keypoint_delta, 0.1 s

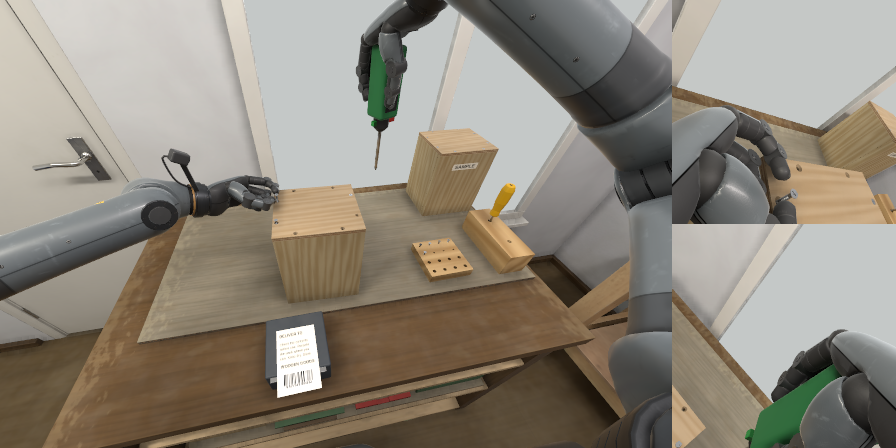R 72 127 463, 2 100 2, -42 -1 91, 35, tips 11 20 123, 26 70 124, 6 74 124, -15 75 121. L -126 321 426, 95 30 -3, 5 -25 -97, 8, tips 17 -30 107, 25 -64 109, 6 -44 74, -13 -40 66. Base. Head -8 43. Camera 574, 0 68 73, 100 0 0

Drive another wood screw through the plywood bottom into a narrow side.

R500499499494499515506500487t510547480i498474490m500484495r501492498 L500501499500499496500501505t500501501i500500500r500500500 B500500500
